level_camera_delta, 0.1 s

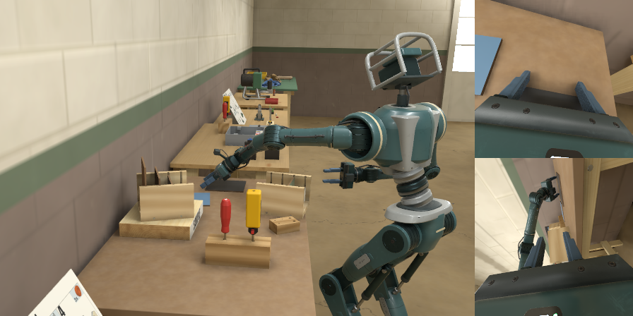R 399 619 2065, -98 -1 -18, 0 100 -1, 36. L -134 664 2090, -79 61 6, 9 1 100, 90. Base. Camera 680, 0 25 97, 100 -1 0

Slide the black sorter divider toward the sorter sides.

R500500500 L519503499500500498500 B500500500
